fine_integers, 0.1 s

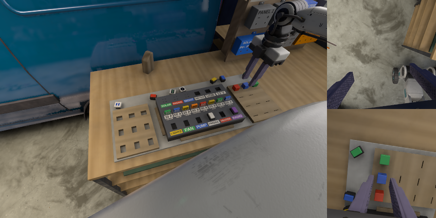R 387 -590 67, 0 1 -100, -98 21 1, 36. L 349 400 276, 0 0 -100, 20 -98 0, 128. Base. Head -28 53. Camera 135 -35 504, 53 -28 -80, -47 -88 0
38720,-59041,6654,19721,-24454,-122,3612,34941,40001,27576,31238,3212,-49,12800,0,0,0,-4874,9337

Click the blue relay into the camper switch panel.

38827,-59026,6344,19709,-24449,-29,3612,34934,40009,27574,31242,3210,-52,12800,0,-1,-3,-4885,9331
